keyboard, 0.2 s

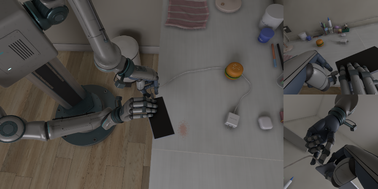R -10 641 248, 100 1 1, 1 -100 -1, 4, tips 16 37 122, 25 54 119, 5 57 123, -12 58 119, -27 59 108. L -19 640 292, 9 93 -34, -94 -3 -33, 0, tips 15 -39 122, 15 -70 123, 7 -37 87, -9 -31 78, -18 -32 70. Camera 766, -7 91 41, 100 8 0

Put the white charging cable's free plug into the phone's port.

R> x4 L> s1 index 0 3 0
